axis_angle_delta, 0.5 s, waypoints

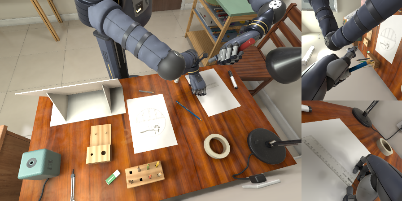R 503 -34 1, 0 0 -100, 89 -45 0, 20, tips 17 23 106, 17 71 108, 6 44 74, -10 40 66, -21 39 59. L 570 -151 325, 33 -69 -64, 88 48 -6, 0, tips 65 -95 79, 22 -47 74, 5 -46 71, -12 -44 66, -29 -43 61. Base. Camera 487 -593 708, -22 45 -86, 88 48 3

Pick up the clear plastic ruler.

right position: -0.1 0.0 -0.7; rotation: -0.13 -0.95 -0.29 0.1; gripper: 1.4; thumb: 0.0 0.4 0.0; index: 0.0 -0.4 -0.1; middle: 0.0 0.0 0.0; ring: 0.0 0.0 0.0; little: 0.0 0.0 0.0
left position: 0.0 0.0 0.0; thumb: -0.1 -0.1 0.0; index: 0.0 0.0 -0.3; middle: 0.0 -0.1 -0.3; ring: 0.0 0.0 -0.3; little: 0.0 0.0 -0.1
base: 0.0 0.0 0.0
